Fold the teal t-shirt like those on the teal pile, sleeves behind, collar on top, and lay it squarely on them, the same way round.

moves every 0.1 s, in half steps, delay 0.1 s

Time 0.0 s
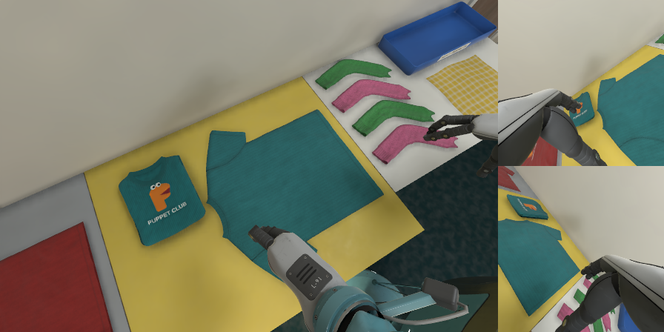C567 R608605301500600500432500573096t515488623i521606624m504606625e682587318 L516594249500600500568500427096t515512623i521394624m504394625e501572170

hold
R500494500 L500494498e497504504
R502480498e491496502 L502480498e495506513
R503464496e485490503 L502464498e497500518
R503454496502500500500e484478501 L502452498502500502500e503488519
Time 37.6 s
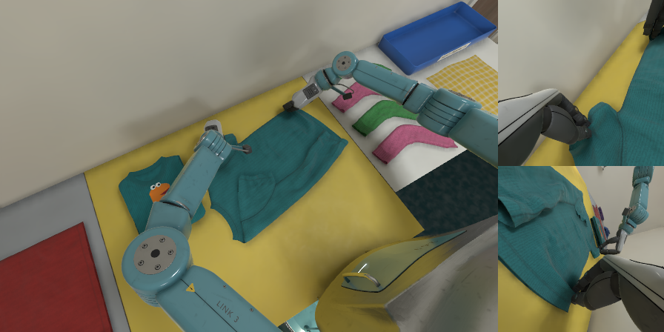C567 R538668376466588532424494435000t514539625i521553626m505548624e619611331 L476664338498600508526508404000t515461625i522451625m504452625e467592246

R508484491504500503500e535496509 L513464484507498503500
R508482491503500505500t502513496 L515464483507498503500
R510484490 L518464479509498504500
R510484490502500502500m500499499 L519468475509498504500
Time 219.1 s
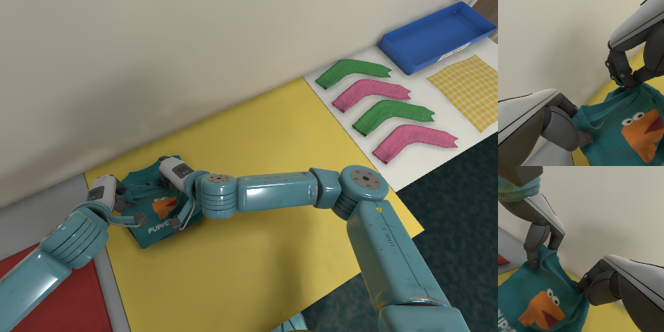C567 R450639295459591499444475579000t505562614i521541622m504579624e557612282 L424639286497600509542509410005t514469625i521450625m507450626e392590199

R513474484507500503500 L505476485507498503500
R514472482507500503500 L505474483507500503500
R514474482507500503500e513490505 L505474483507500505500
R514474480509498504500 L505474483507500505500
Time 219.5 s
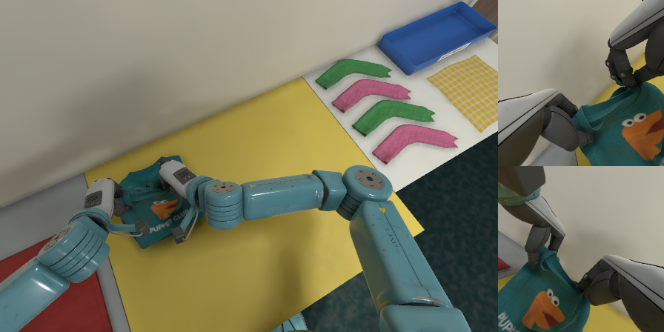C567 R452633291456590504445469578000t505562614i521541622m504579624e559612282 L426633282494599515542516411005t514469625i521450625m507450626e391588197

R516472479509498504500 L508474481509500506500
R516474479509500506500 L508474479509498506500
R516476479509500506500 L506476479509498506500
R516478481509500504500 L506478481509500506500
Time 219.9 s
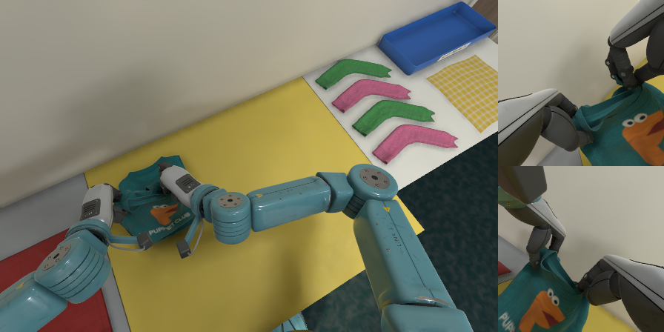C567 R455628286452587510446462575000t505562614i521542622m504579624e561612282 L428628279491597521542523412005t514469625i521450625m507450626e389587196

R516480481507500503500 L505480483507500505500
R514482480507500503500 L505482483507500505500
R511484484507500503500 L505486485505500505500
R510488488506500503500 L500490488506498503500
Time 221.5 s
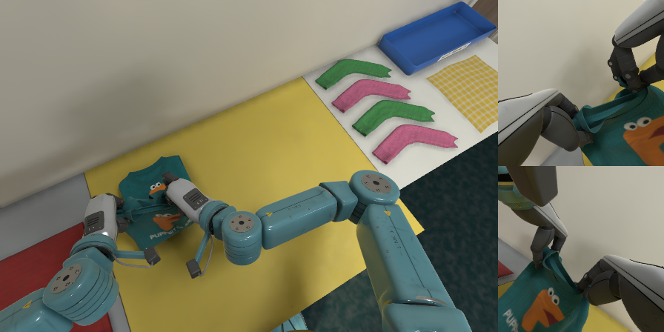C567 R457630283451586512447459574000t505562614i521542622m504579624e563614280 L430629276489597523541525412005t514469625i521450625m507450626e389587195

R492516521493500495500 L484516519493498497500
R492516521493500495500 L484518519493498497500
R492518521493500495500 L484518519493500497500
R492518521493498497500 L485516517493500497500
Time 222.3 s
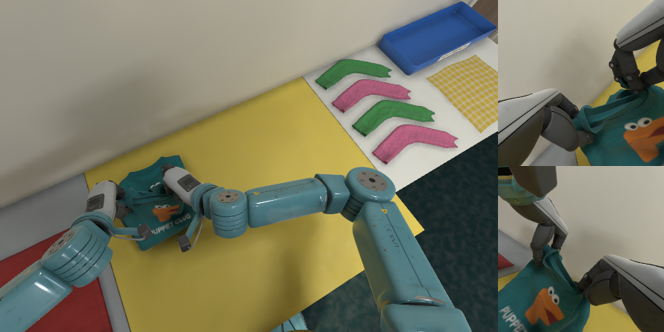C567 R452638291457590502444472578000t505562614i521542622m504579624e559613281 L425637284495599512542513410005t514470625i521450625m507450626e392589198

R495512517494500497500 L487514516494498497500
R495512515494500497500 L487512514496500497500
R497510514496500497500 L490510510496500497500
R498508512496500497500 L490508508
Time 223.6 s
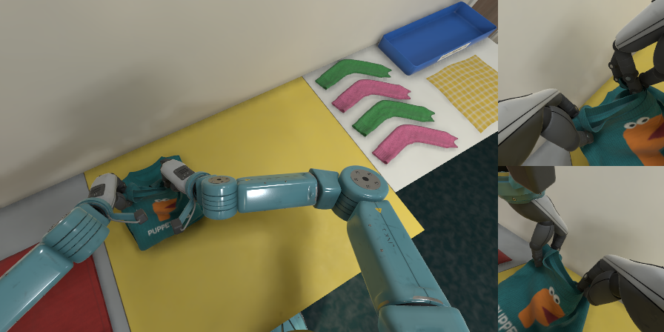C567 R450642295461592497444479580000t505562614i521542622m504579624e556613282 L423642288499600505543505410005t514470625i521450625m507450626e394591201

R495512513496500497500 L490512510496500499500
R495512515496500497500 L488514512496500497500
R495514515494500497500 L487516514494500497500
R495516517494498497500 L487516514494500497500
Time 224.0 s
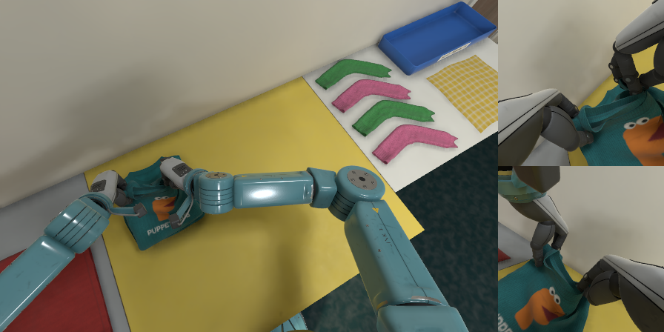C567 R448645298462592493443483581000t505562614i521541622m504579624e554613282 L421645291501600502543501410005t514470625i521450625m507450626e396592203

R494516519494498497500e491490504 L487518514494500497500
R494518519493500495500 L487520516494498497500
R492520519493500495500 L487520516494498497500
R492520519495500495500 L487522516493500497500
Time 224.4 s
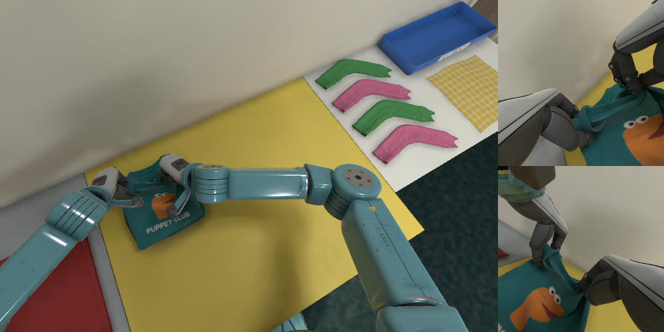C567 R447649301465593489443488581000t505562614i521541622m504579624e551612282 L420649294504600498543496410005t514470625i521450625m507450626e399593205

R495520517494500497500 L485522515493500497500
R495522517494500497500 L487522514494500497500e515500515
R495524517495500495500 L487524514494500497500
R493522517495500495500 L487524514494500499500
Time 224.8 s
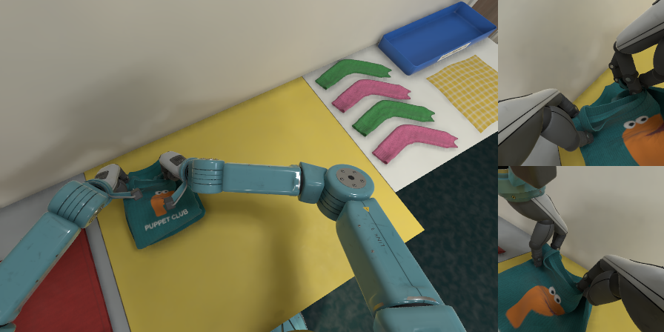C567 R445654304468593485443493582000t505562614i521541622m504579624e548612282 L418654297507599493542491410005t514470625i521450625m507450626e403594209

R495522517494500497500 L488524512494500499500
R497522516494500497500 L490522510494500497500
R497520514494498497500 L490520510496500497500
R497518514496498497500 L490518510496500499500
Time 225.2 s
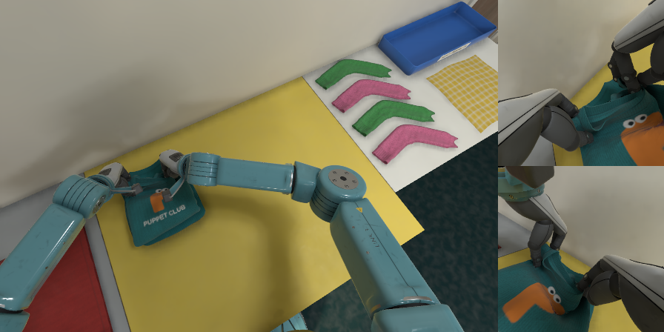C567 R443658307470593481442498582000t505562614i521541622m504579624e544612281 L417658299509599489542486410005t514470625i521450625m507450626e407596211

R498518512496500497500 L490518508496500499500
R498516510 L491516506496500499500
R498512510498500498500 L491514504
R499510508 L493510505498498500500
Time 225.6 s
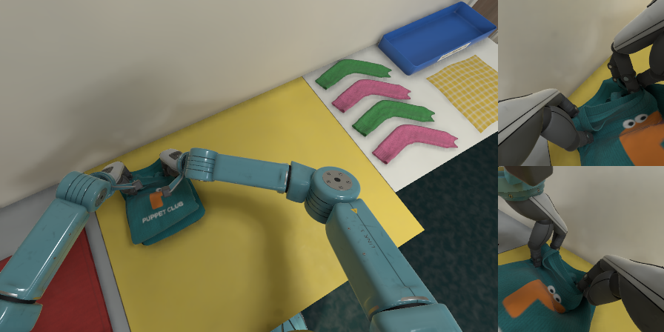C567 R442661308470593479442500582000t504562614i521541622m504579624e542612281 L416661300510599486542483411005t514470625i521450625m506450626e411597214

R501506506498500498500 L493508503
hold
hold
hold
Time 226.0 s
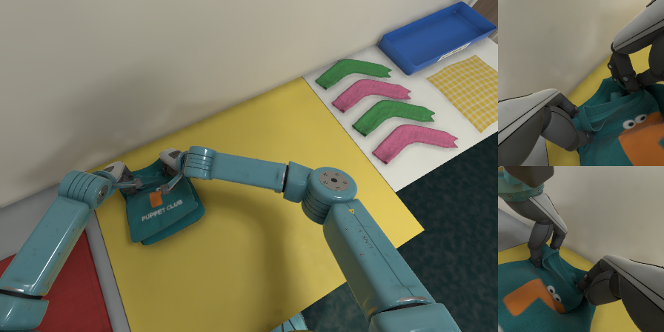C567 R442662309471593478442502582000t504562614i521541622m504579624e541612281 L416662301511598486542483411005t514470625i521450625m506450626e412598214

R502500513502498500500t514511494i498486492m500499500 L494500499502500500500t503474491i499513494m498507496
R500498520t511485507i500510503m500504501 L494498499504500503500t502495498i500492501m498489501
R499496526504500501500t510459511i503538505m500510501 L494498501504500503500t501519500i500472502m498468501
R498496530t507444510i502548503m500511501 L494500501504500503500t499528500i500464500m500465500
R496494532t513444504i499545499 L496500501504500503500t498530499i499470498m500475499
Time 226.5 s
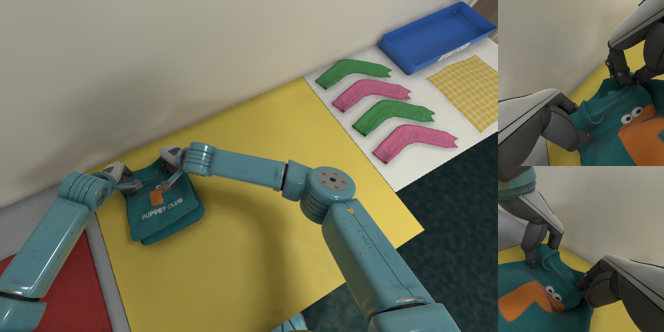C567 R442661313471593479442500582018t509540622i522562627m504585625e540611281 L415662301510599488543485411031t516477625i522433627m504430627e410598213

R493494529502500502500t509457496i498521497 L500498502506500503500t499522497i499478496m500483498
R492496519t505480497i499505499 L499498504506500503500t500514497m500488499
R496498511504500501500t499500500 L497500506i500498500m500491499
R497498506t497510502i500498501 L499500508504500503500i500503501m500496499
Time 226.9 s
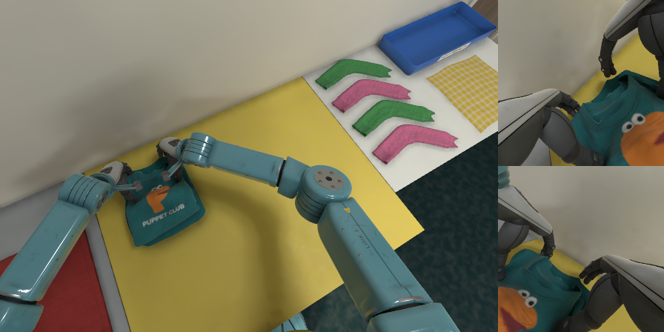C567 R441660318470593480442499582082t518494623i521592625m504591625e537610281 L414662302507599491543489410084t515505623i521405624m504406625e409598213

R497500506502500500500 L499498508506500503500t500500499m500502500
R495500505502500502500t499505501 L497500506t500495501m500504501
R495498505502500502500 L495500505504500501500t500492502
R497500506 L497498507504500503500t500493502
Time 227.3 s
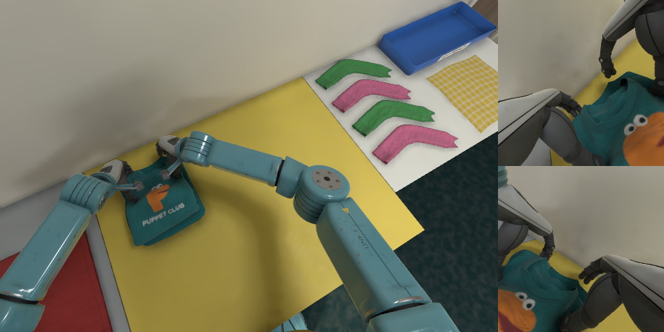C567 R440660319470593481442497582073t515502624i521591626m504591625e536610280 L414662303506600494543492410080t515503623i521409625m504408625e410598213

R497498506502500500500 L497498507504500503500t500495501
R497498506504500501500 L497498507506500503500
R497500506 L497500507506500503500
R497500506502500502500 L497500507504500503500
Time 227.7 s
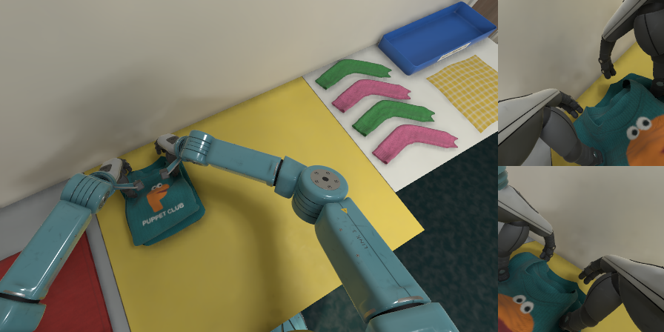C567 R439660320469594483442495581073t515503625i521591626m504591625e535610280 L413661305504600498543496410074t515497624i521409625m504409625e410598213

R497500506502500502500 L497498507504500503500
R497500506 L497498506504500503500
R495500505502500500500 L497498506504500503500
R495498505 L497498507506500501500
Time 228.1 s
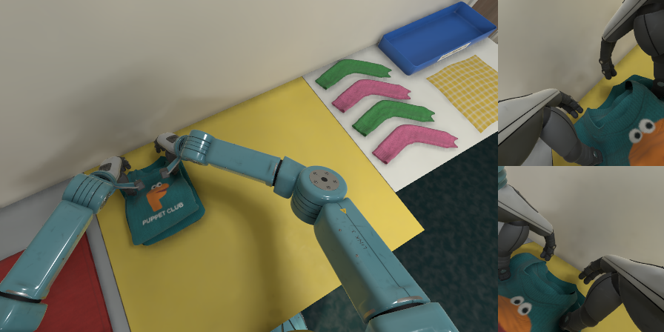C567 R438660322468593484442494581073t515503625i521591626m504591625e535610280 L412661306502600500543499410074t515497624i521409625m504409625e410598213

R497500506502500500500 L497498507506500501500
R497498506502500502500 L495498507504500503500
R497498506502500502500 L495498505504500503500
R497500506502500500500 L497498506504500503500t500499501
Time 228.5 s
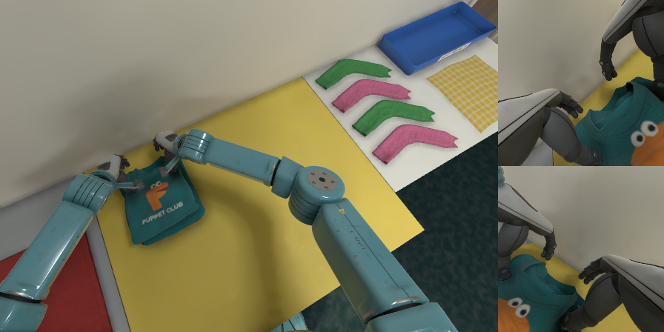C567 R438659323467593485442493581073t515503625i521591626m504591625e534610280 L411661308500600503543502410074t515498624i521409625m504409625e410598213

R497500504502500500500 L497498506504500503500
L499500504
R500500502
hold
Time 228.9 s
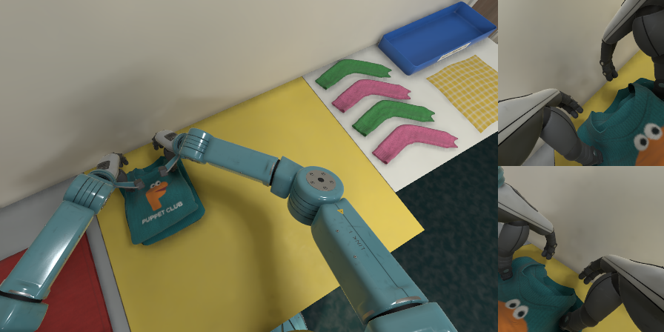C567 R437659323467593486442492581073t515503625i521591626m504591625e533610280 L411660309499600505543505410074t515497625i521409625m504409625e410599213

hold
L500500500
Lt500499499
hold
Lt500499499
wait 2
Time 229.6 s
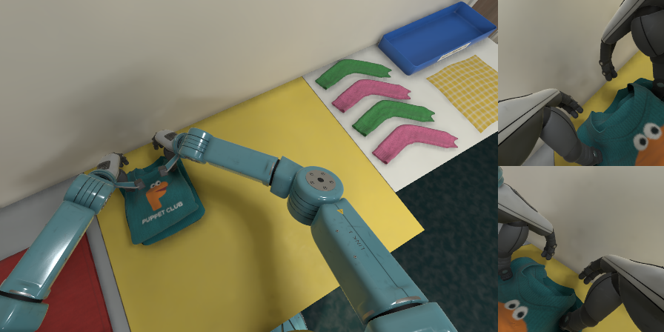C567 R437659323467593486442492581073t515503625i521591626m504591625e533610280 L411660309499600505543505410073t515497625i521409625m504409625e410599213

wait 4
Lt500500501
hold
hold
R500500502502500500500 L500500500502500500500
R500500502504500503500 L498500502504500501500
R501502504506500503500 L496502501506500503500
R501502506506500503500e506498503 L496502501506500503500t500499500
R499502508507500503500 L495502503507500505500
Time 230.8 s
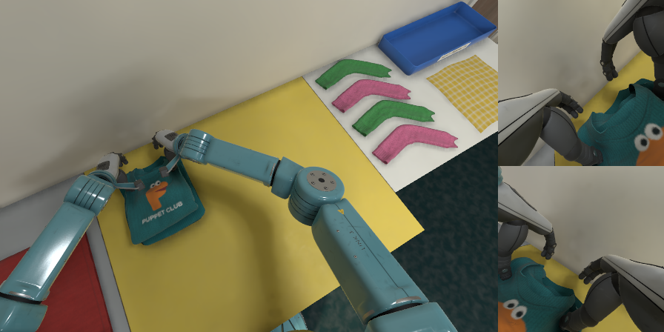C567 R437660325465593489442488581073t515503625i521591626m504591625e534610280 L410660309498600508543509410074t515497625i521409625m504409625e409599212

R499500508507500505500 L495500503507500505500
R500500508507500505500 L495500505507500505500
R500500510507500505500 L493500505509500504500
R498500512507500503500 L493500505507500503500
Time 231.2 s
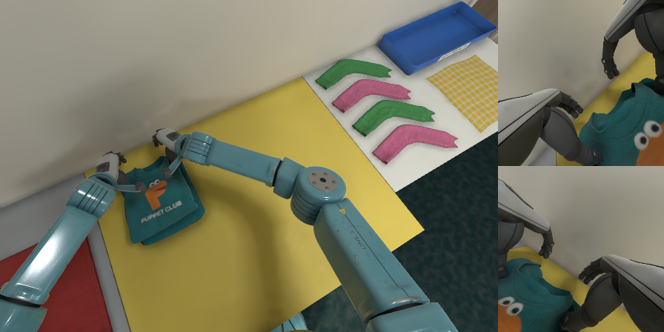C567 R437659326462592494443481580073t515503625i521591626m504591625e535611280 L409660310494599514543515411074t515498625i521409625m504409625e408600211

R500498512507500503500 L491500504507500503500e494496497
R500496510507500503500 L493498505507500503500
R500498510506500503500t499500499 L493498505506500503500t499498500
R499498508506500503500 L495498503504500503500t499498499
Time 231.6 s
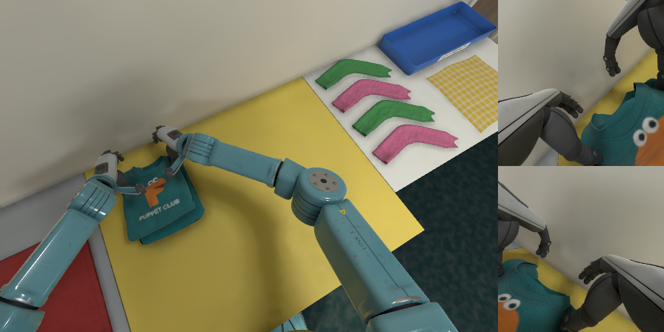C567 R437659329460592498443477579073t515503625i521591626m504591625e535611280 L408660311492598518542520412074t515498625i521409625m504409625e407600211

R499500506 L495500503504500503500
hold
R500500502t500501500
hold
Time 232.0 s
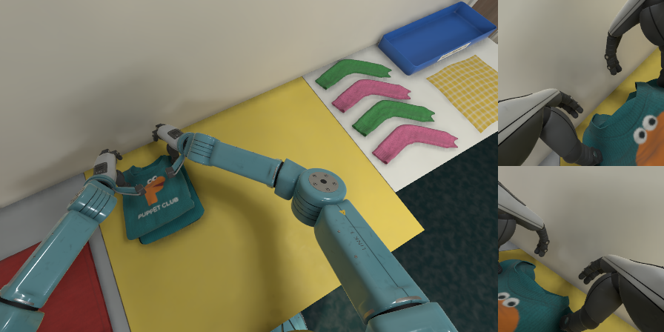C567 R437659330459591500444475579073t515502624i521591626m504591625e535611280 L407659312491598520542522412073t515497624i521409625m504409625e407600211

hold
Lt499499501
hold
Rt499501501
hold
hold
hold
hold
Lt500499500
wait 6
Rt500500499
L500500500
R500494500t500499499 L500494500
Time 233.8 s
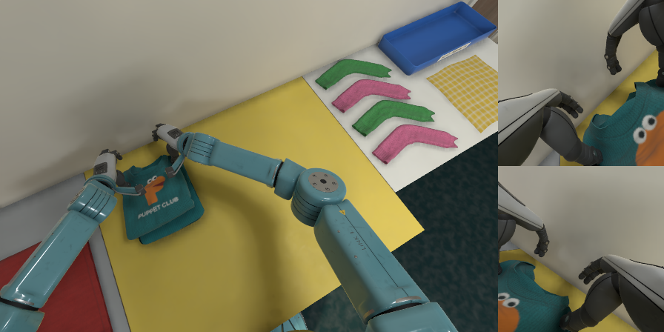C567 R437659330459591500444475579072t515503624i521591626m504591625e535611280 L407659312491598520542522412073t515497625i521409625m504409625e407600211

R502486500 L498486500
R504476501 L496476497
R506468501t500500501 L496468497t500500499
R506464501 L497464495t500501500
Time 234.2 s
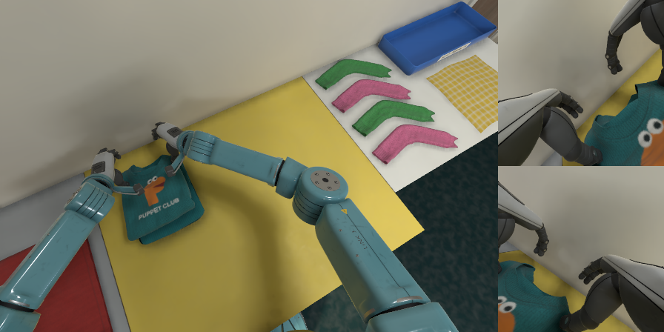C567 R437654330459591500444475579073t515502624i521591626m504591625e537610281 L406655311491598520542522412072t515496624i521409625m504409625e405598210

R506464499 L495464493t500501500
R511466498498500500500 L496466489496500499500
R513466494494500497500 L496468487494500497500
R518468493493500497500 L497468483493500495500
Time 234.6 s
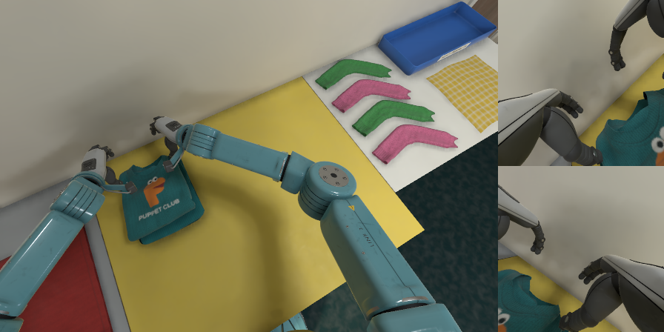C567 R440647329460592499444476579073t515503625i521591626m504591625e540607283 L406647309491598518542520412073t515497624i521409625m504409625e402594208

R520470490493500497500 L496470477493500495500
R523474484493500495500 L501470474493502497500
R524474480493500495500e526480511 L502474470493500497500e479476484
R526478478493500497500 L502478468493500497500
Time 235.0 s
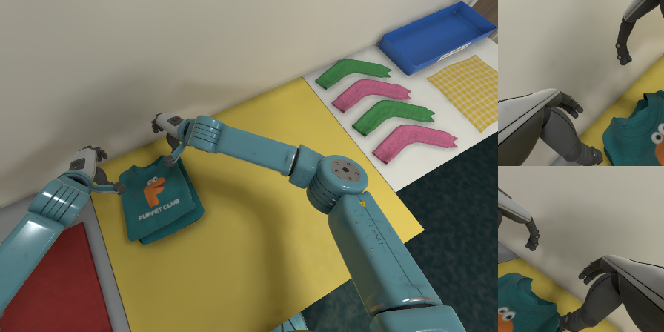C567 R444642327462592495443481580073t515503625i521591626m504591625e545604285 L406642304494599514542515411073t515497624i521409625m504409625e397590205

R527484477493500497500 L502482466493500497500
R527490477493500497500 L504488468493500495500
R524492480494500497500 L504492470495500495500
R519494483494498497500 L503494474496500497500
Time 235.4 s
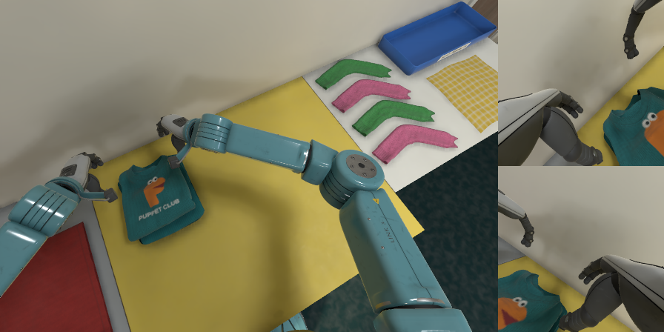C567 R450638321464593490443487581073t515503625i521591626m504591625e551603286 L406638296497600509543509410073t515497624i521409625m504409625e393587201

R515498485496498497500 L502496478496500499500
R510498490498500498500 L502498488
L501500496
R500500500
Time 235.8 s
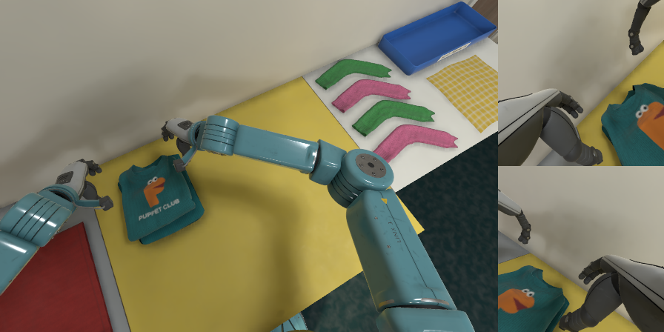C567 R452638319466593488443489581073t515503625i521591626m504591625e554602286 L407638293498600507543507410073t515497624i521409625m504409625e392587199

hold
hold
R503500496 L501500494498500498500
R508498491498500500500 L504498489
R513496484 L506496481498500500500
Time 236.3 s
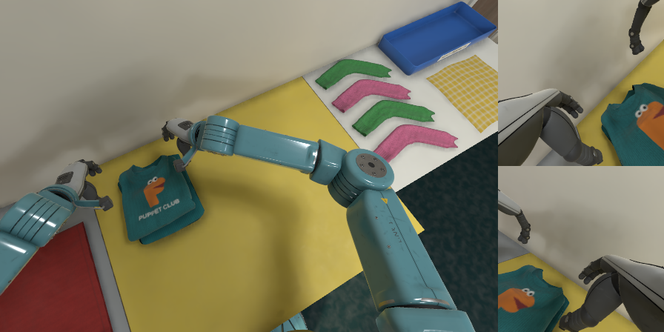C567 R453638319466593488442490581073t515503625i521591626m504591625e554602286 L407638292499600506543506410073t515497624i521409625m504409625e391587198

R517494477496500499500 L509496473496500499500
R521494473496500497500 L510496467496500497500
R524494470496500497500 L511494463496500497500
R524494468496500497500 L512494459494500497500e484488479
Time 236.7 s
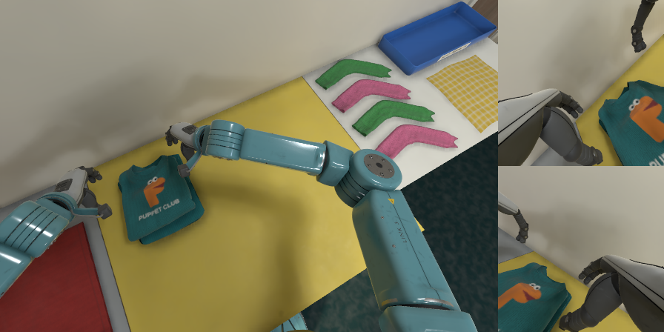C567 R457636314467593486443492581073t515503625i521591626m504591625e559602286 L409637287500600505543504410073t515497624i521409625m504409625e388586194

R527494466496500497500 L512492459494500497500
R526494468494500497500 L512492459494500497500
R524492468e527490499 L511492461494500497500
R524494470496498497500 L511494463494500497500
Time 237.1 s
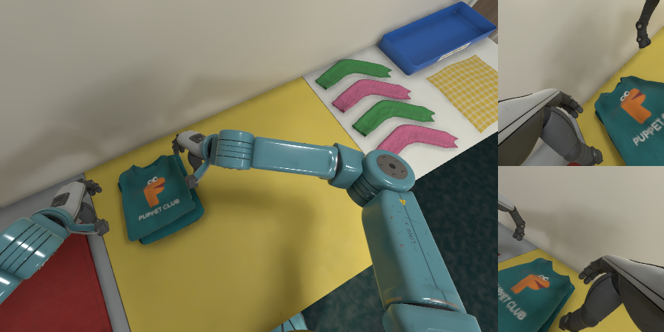C567 R463635306469593483443495582073t515503625i521591626m504591625e565602285 L412635277502600501543500410073t515497624i521409625m504409625e385584190

R521494473496498497500 L512496468
R516496479 L509496473496500499500
R513496484 L506498481
R508498489498500500500 L502498488
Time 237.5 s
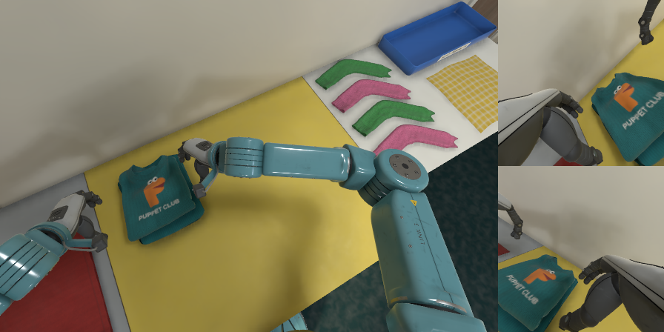C567 R467634301470594482442497581073t515503625i521591626m504591625e569601285 L414634271503600499543497410073t515497624i521409625m504409625e384584187

L501500496498500498500
L500500500
hold
hold
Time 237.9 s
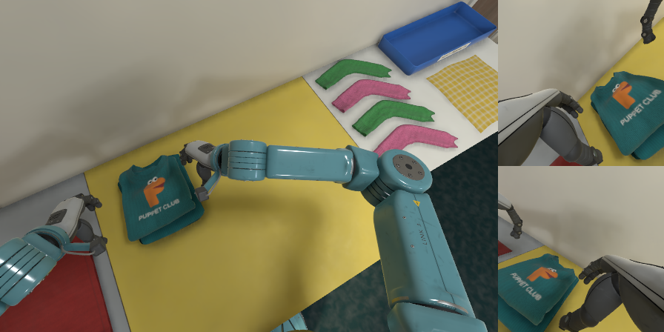C567 R467634300470593481442498581073t515503625i521591626m504591625e569601285 L414634270504600498543496410073t515497624i521409625m504409625e383584186

hold
R501504504502498500500t500502500i500497500m500496500 L498502500502504500500t500496500i500505500m500504500
R503506507506494503500t500503500i500496500m500495500 L494506501506508501500t500495500i500506500m500505500
R504510509507490505500t500503500i500496500m500495500 L490510500508512500500t500495500i500506500m500505500
R506510511509488506500t500503500i500496500m500495500 L486512501510514500500t500495500i500506500m500505500
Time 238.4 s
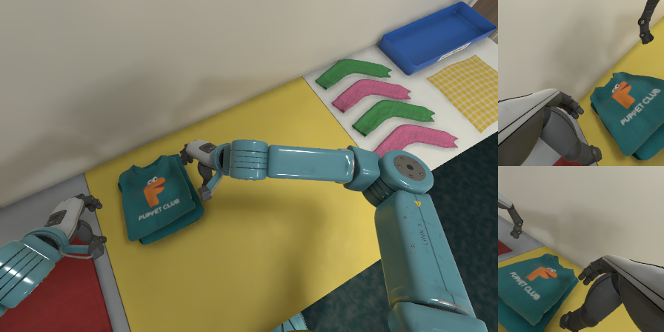C567 R468635302468593483438493578066t515505625i521587626m504586626e571601284 L412636270504600502537500407063t515492624i521415625m504414626e382585184

R507514516511486506500t500503500i500496500m500495500 L483512503514518501500t500495500i500506500m500505500
R507516518513482508500t500503500i500496500m500495500 L482516501516520501500t500496500i500506500m500505500
R507518518515480509500t500503500i500495500m500495500 L479516502516522499500t500496500i500505500m500505500
R509520518517480509500t500504500i500495500m500495500 L477518502518524499500t500496500i500505500m500505500
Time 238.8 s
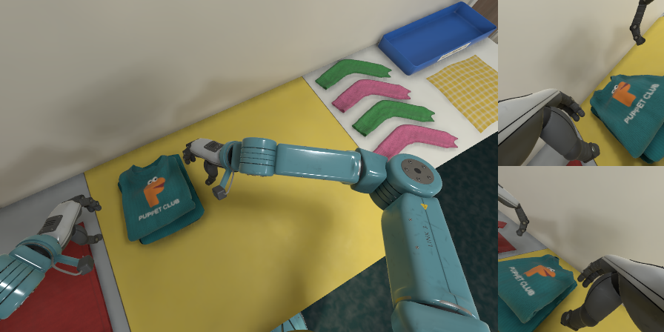C567 R469638305465593487430484570058t515508625i521582626m504580626e575602283 L409638271504599511524510404052t515488624i521421625m504420626e380588177

R508522520516478511500i500495500m500495500 L475520503518526499500t500496500i500505500m500505500
R508522522516478511500t500504500i500495500m500495500 L475522501518528499500t500496500i500504500m500506500
R510522524518476512500t500504500i500495500m500495500 L475522503521528498500t500496500i500504500m500505500e492504466
R510522522518476512500t500504500i500495500m500495500 L475524503523528498500t500496500i500504500m500506500e495500475
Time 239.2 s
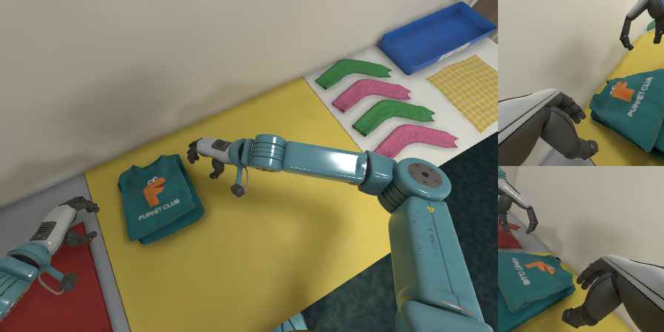C567 R471643310460591492422470554047t515513625i521576626m504574626e579603281 L404643272508597524505523403041t515483624i521427625m504427626e378591169

R510522522518476512500t500505500i500494500m500495500 L475522503523528498500t500496500i500504500m500506500
R512522525518476512500t500505500i500494500m500494500 L475522501520528500500t500496500i500504500m500506500
R510518522517482509500t500505500i500494500m500494500 L477518502516524501500t500496500i500504500m500506500e498492500
R507514518513486508500t500505500i500494500m500494500 L480512507514516501500t500495500i500504500m500506500e502516498
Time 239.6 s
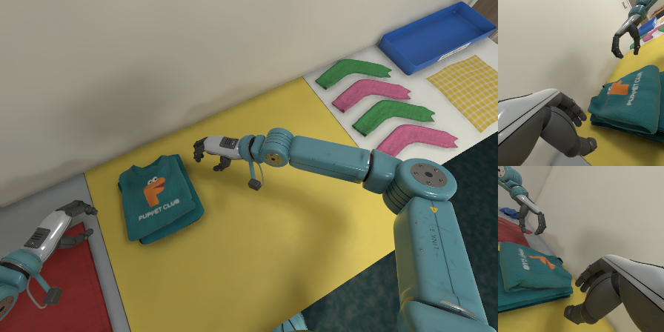C567 R473647315453588497417457536033t515519625i521568626m505566626e580603281 L399648273515592536485538409029t515478624i521433625m504435626e377589167

R504512513511486506500t500506500i500494500m500494500 L485512505512514500500t500495500i500504500m500506500e506546489
R504514513511486506500t500506500i500494500m500494500 L485512503512516500500t500495500i500504501m500506500e513568486
R507518516513484507500t500506500i500494500m500494500 L481516503514522501500t500495500i500504500m500506499e520582490
R509518518517480509500t500506500i500494500m500494500 L479518504518524499500t500495500i500505500m500506500e527580499
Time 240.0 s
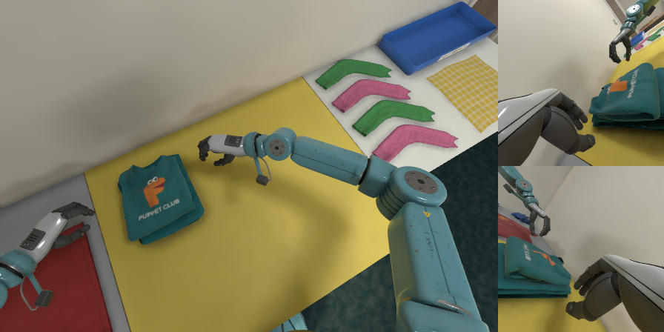C567 R474650319449586499416450522018t515526625i521560626m505558626e579610278 L395650274520588542474547415017t515472625i521438625m504442625e380602165

R508518520517480509500t500506500i500494500m500494500 L477520502518524499500t500495500i500506500m500505500
R507518518515482509500t500506500i500494500m500494500 L479516502518522501500t500495500i500505500m500505500
R505516515513484508500t500506500i500493500m500495500 L483512503516518501500t500495500i500506500m500505500
R506514513511488506500t500506499 L487512504512514500500t500495500i500506500
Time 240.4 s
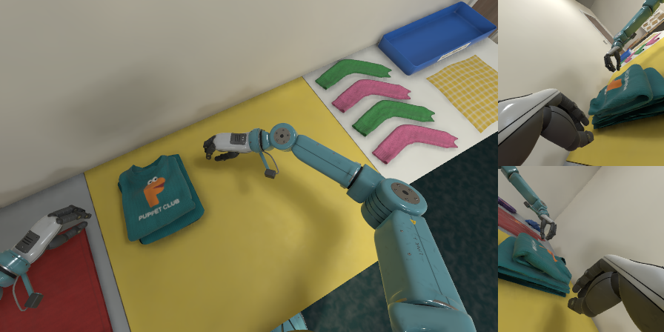C567 R475653322443582500418443506004t516533625i521553626m505551626e574618275 L391653275528583549463556426005t516466625i521444626m504449626e385613168

R504510509509490506500t500507499 L489510502508512500500t499495500i500506500
R503506507506492503500 L491506502506508501500t499495500
Rt500504500 L496504501t500495500
Rt499504500 L498502500500502500500t500494500
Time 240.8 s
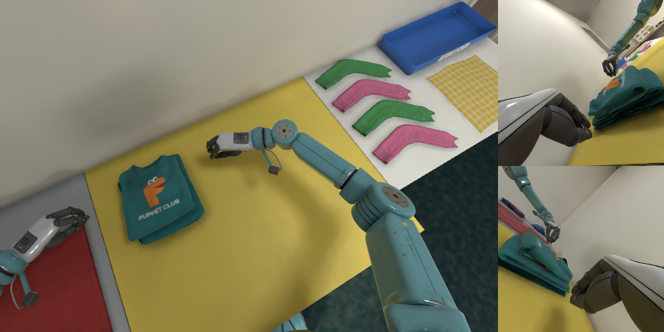C567 R475654323441581500419441501000t516538624i521551626m505551626e571620275 L390654276530581551459559430000t515461625i521449626m504450626e387615171

Lt501494498i500504498m500502499
Rt500503500i500498499m500499499 Lt501489496i500509497m500504498
Rt502513495i499490496m500495497 Lt501492497i500506498m500502499
Rt503522490i499484492m500492495 Lt500497499i500503499m500500499
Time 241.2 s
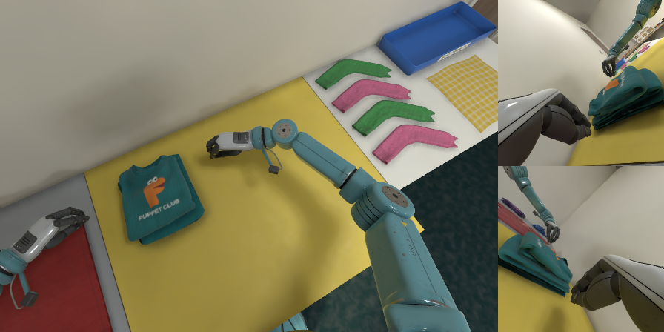C567 R475655323441581500419441501000t515542624i520550625m504549624e571620275 L390655275530581550459559430000t515459624i522450625m504451625e387615172

R502500502t502514495i499490496m500496498 Lt500499499i499502499
Rt501504498i501496498m500499500 Li500500499
Rt501500500i503498500m500501501
Rt501500499 Lt501495499i500500499
